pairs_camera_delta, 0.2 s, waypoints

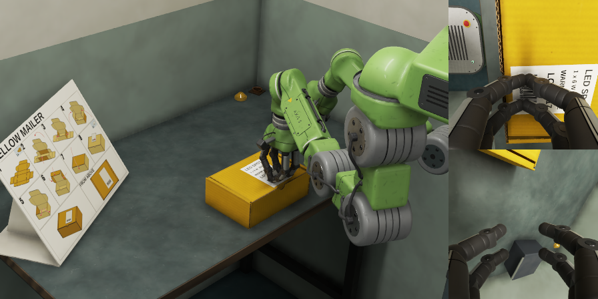R 211 -87 1991, -37 46 81, -78 -63 0, 39, tips 18 -28 146, 18 27 147, -18 28 146, -18 -28 147. L 137 66 1854, -6 85 52, -69 -41 59, 0, tips 19 7 146, 18 -3 145, -18 -5 146, -18 5 146. Base. Camera 1876, 3 -86 -50

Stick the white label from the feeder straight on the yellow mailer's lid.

R: position x=+0 y=+0 z=+1 index index_x=+0 index_y=+0 index_z=-1 middle middle_x=+0 middle_y=+0 middle_z=+0 ring ring_x=+0 ring_y=+1 ring_z=+0 | L: position x=-14 y=-22 z=-18 rotation rx=+0.1 ry=+0.1 rz=-0.1 grip=+22 thumb thumb_x=+0 thumb_y=+17 thumb_z=+0 index index_x=+0 index_y=-21 index_z=+1 middle middle_x=+0 middle_y=-19 middle_z=+0 ring ring_x=+0 ring_y=+19 ring_z=+0 | base forward=+0 left=+0 turn_left=+0.0
